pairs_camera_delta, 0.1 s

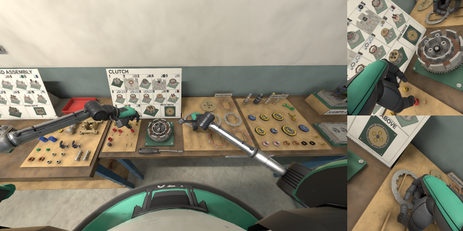R 121 66 706, 1 63 78, -1 -78 63, 2, tips 18 33 106, 19 58 108, 6 44 71, -10 40 64, -21 39 57. L -215 45 625, 0 63 77, -56 64 -52, 20, tips 15 -22 125, 15 -71 126, 6 -43 74, -10 -40 66, -22 -39 60. Base. Head -3 51. Camera 595, 0 -62 -78

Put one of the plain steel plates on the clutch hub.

R: position x=+0 y=-9 z=-11 rotation rx=+1.2 ry=+0.0 rz=+0.0 grip=-2 thumb thumb_x=+0 thumb_y=+3 thumb_z=-1 index index_x=+1 index_y=-4 index_z=-1 middle middle_x=+0 middle_y=+0 middle_z=-2 ring ring_x=+0 ring_y=+1 ring_z=-2 little little_x=+0 little_y=+0 little_z=-1 | L: position x=+0 y=+0 z=+0 thumb thumb_x=+0 thumb_y=+0 thumb_z=+0 index index_x=+0 index_y=+0 index_z=+0 middle middle_x=+0 middle_y=+0 middle_z=+0 ring ring_x=+0 ring_y=+0 ring_z=-1 little little_x=+0 little_y=+0 little_z=+0 | base forward=+0 left=+0 turn_left=+0.0 | head pan=-0.1 tilt=-0.1
